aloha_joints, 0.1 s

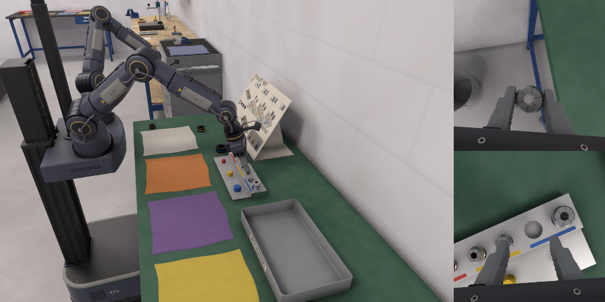R joints 11 45 -19 69 -6 40 0, 618 -448 952, 31 -12 -94, -35 -94 0, 48. L joints 51 22 35 112 -33 23 -14, 488 333 984, 47 -14 -87, -27 -96 1, 32. Torso joints 562. Base. Camera 264 -1370 1596, 25 82 -51, 96 -29 0
[0.888, 0.385, 0.619, 1.947, -0.575, 0.401, -0.244, 0.29, 0.193, 0.785, -0.324, 1.205, -0.109, 0.693, -0.009, 0.44, 0.562, 0.000, 0.000, 0.000]

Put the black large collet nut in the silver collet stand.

[0.889, 0.384, 0.621, 1.948, -0.574, 0.401, -0.245, 0.00, 0.118, 0.758, -0.319, 1.302, -0.135, 0.687, 0.001, 0.44, 0.562, 0.000, 0.000, 0.000]
